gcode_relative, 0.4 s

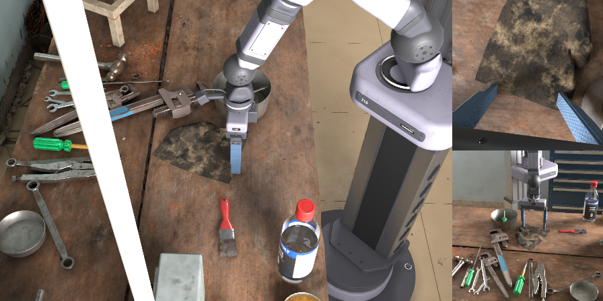R 367 -226 14, 1 0 -100, -74 -67 -1, 110. Camera 997 410 1104, -43 -46 -77, -73 68 0

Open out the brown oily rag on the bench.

G91 G1 X-50.5 Y61.2 Z-0.5 A-0.1 B0.0 C-0.1 S110.4
